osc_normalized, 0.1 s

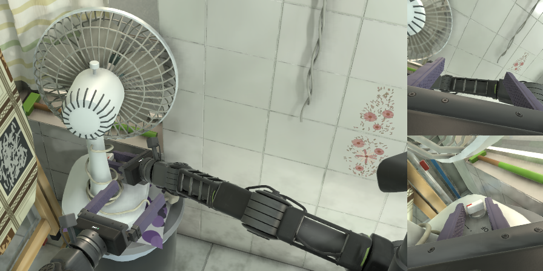R 842 74 473, 88 29 -38, 24 -96 -18, 38. L 486 192 788, 41 -91 -7, -88 -41 25, 110. Camera -283 593 1928, 54 -40 -74, -58 -81 2

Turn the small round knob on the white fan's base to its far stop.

[0.003, -0.003, 0.002, 0.018, -0.018, 0.100, 0.30, 0.000, 0.000, 0.000, 0.000, 0.000, 0.000, -1.00]
